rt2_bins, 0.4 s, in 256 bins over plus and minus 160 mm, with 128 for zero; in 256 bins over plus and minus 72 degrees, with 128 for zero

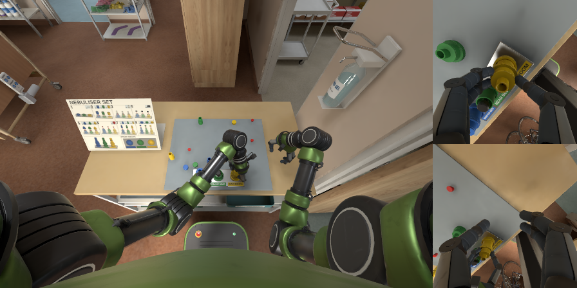R 455 -290 988, 0 0 -100, -72 -70 -1, 51, tips 0 -35 145, 12 33 146, -12 33 147. L 398 -102 906, 5 1 -100, -90 -44 -5, 35, tips 0 25 144, 12 -26 147, -12 -28 147. Base. Head 0 60. Camera 100 -2 1711, 50 0 -87, 0 -100 0

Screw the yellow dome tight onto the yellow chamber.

0 128 128 128 128 128 128 152 128 128 128 128 128 128 128 128 128 128 128 128 128 128 128 157 128 134 129 128 123 128 128 124 128 128 128 128 128 128
